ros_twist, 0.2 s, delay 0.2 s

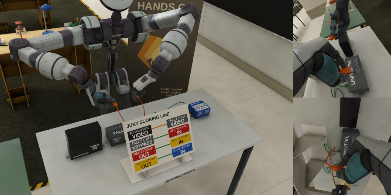R 623 -268 327, 47 86 -22, -13 -18 -98, 0, tips 23 43 153, 25 71 155, 9 56 81. L 613 -94 314, -16 0 -99, -20 98 3, 12, tips 21 -39 154, 30 -74 155, 6 -69 155. Base. Camera 1794 -721 1268, -70 41 -58, 47 88 6

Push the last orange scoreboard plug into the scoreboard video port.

right_twist: {linear: {x: 0.000, y: 0.000, z: 0.000}, angular: {x: 0.00, y: 0.00, z: 0.00}}
right_gripper: {position: 0.000}
right_thumb: {thumb_x: 0.000, thumb_y: 0.000, thumb_z: 0.000}
right_index: {index_x: 0.000, index_y: 0.000, index_z: 0.000}
right_middle: {middle_x: 0.000, middle_y: 0.000, middle_z: 0.000}
left_twist: {linear: {x: 0.000, y: 0.000, z: 0.000}, angular: {x: 0.00, y: 0.00, z: 0.00}}
left_gripper: {position: 0.000}
left_thumb: {thumb_x: 0.000, thumb_y: 0.000, thumb_z: 0.000}
left_index: {index_x: 0.000, index_y: 0.000, index_z: 0.000}
left_middle: {middle_x: 0.000, middle_y: 0.000, middle_z: 0.000}
cmd_vel: {linear: {x: -0.016, y: -0.157}, angular: {z: 0.00}}
